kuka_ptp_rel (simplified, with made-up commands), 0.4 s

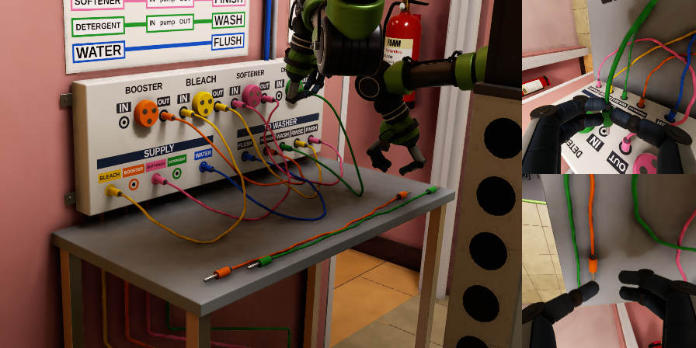R joints -8 -20 98 -17 -110 2, 288 -265 65, 19 -27 -94, 97 22 14, 24, tips 0 -21 130, 12 20 130, -12 20 131. L joints -43 11 93 -13 -96 -44, 475 -158 231, 26 -58 -77, 8 81 -58, 4, tips 0 9 126, 12 -11 130, -12 -13 131. Torso joints 816. Base. Camera -532 1157 530, 63 -72 -29, -75 -66 4

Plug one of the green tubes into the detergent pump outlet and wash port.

R: PTP_REL {A1 1.71, A2 1.17, A3 -4.65, A4 3.75, A5 1.29, A6 7.30}
L: PTP_REL {A1 -5.76, A2 11.64, A3 -17.43, A4 -0.46, A5 4.28, A6 6.88}
L: GRIP(0.0)
L: SET_thumb({thumb_x 0.0, thumb_y -3.1, thumb_z -3.5})
L: SET_index({index_x 0.0, index_y 2.5, index_z -3.0})
L: SET_middle({middle_x 0.0, middle_y 3.5, middle_z -3.0})
